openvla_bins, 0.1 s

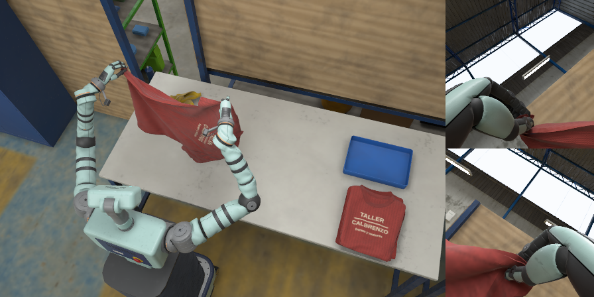R 8 -193 1665, 1 -40 92, 12 -91 -40, 0, tips 13 32 106, 18 42 105, 3 40 105. L -420 -340 1723, 64 -34 69, -25 76 60, 0, tips 15 -34 103, 17 -48 105, 4 -47 105. Base. Camera 2877, -9 -50 -86

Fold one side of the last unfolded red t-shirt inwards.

127 122 116 131 137 126 1 128 128 128 128 128 128 128 128 128 123 127 130 127 125 123 0 128 128 128 128 128 128 128 128 128 128 128 128
